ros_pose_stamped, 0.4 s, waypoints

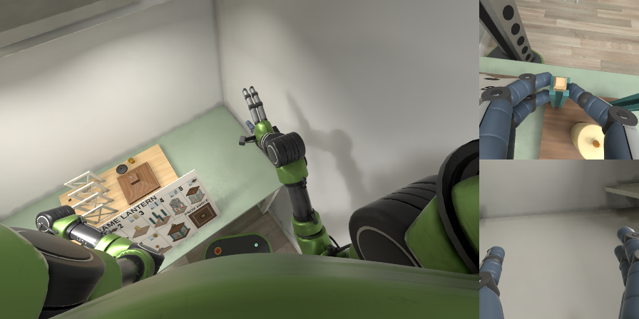R 529 -100 445, 96 25 -8, 7 2 100, 126, tips 0 -75 146, 12 74 147, -12 74 147. L 110 536 155, -61 -37 -70, -49 87 -3, 14, tips 0 16 145, 12 -16 146, -12 -16 146. Base. Head -8 64. Camera 93 -7 977, 43 -6 -90, -14 -99 0
right_pose: {position: {x: 0.5291, y: -0.1001, z: 0.4452}, orientation: {x: 0.447, y: 0.581, z: 0.539, w: 0.415}}
right_gripper: {position: 0.1261}
right_thumb: {thumb_x: 0.0000, thumb_y: -0.0749, thumb_z: 0.1456}
right_index: {index_x: 0.0115, index_y: 0.0737, index_z: 0.1467}
right_middle: {middle_x: -0.0115, middle_y: 0.0737, middle_z: 0.1467}
left_pose: {position: {x: 0.1105, y: 0.5364, z: 0.1554}, orientation: {x: 0.230, y: -0.893, z: 0.111, w: 0.370}}
left_gripper: {position: 0.0143}
left_thumb: {thumb_x: 0.0000, thumb_y: 0.0158, thumb_z: 0.1445}
left_index: {index_x: 0.0115, index_y: -0.0156, index_z: 0.1462}
left_middle: {middle_x: -0.0115, middle_y: -0.0156, middle_z: 0.1464}
base: {forward: 0.0000, left: 0.0000, turn_left: 0.000}
head: {pan: -0.138, tilt: 1.118}

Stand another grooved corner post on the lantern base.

right_pose: {position: {x: 0.5290, y: -0.1004, z: 0.4452}, orientation: {x: 0.447, y: 0.581, z: 0.539, w: 0.415}}
right_thumb: {thumb_x: 0.0000, thumb_y: -0.0748, thumb_z: 0.1456}
right_index: {index_x: 0.0115, index_y: 0.0736, index_z: 0.1468}
right_middle: {middle_x: -0.0115, middle_y: 0.0736, middle_z: 0.1468}
left_pose: {position: {x: 0.1105, y: 0.5361, z: 0.1547}, orientation: {x: 0.230, y: -0.894, z: 0.110, w: 0.369}}
left_gripper: {position: 0.0165}
left_thumb: {thumb_x: 0.0000, thumb_y: 0.0174, thumb_z: 0.1450}
left_index: {index_x: 0.0115, index_y: -0.0173, index_z: 0.1463}
left_middle: {middle_x: -0.0115, middle_y: -0.0173, middle_z: 0.1464}
base: {forward: 0.0000, left: -0.0001, turn_left: 0.000}
head: {pan: -0.139, tilt: 1.115}
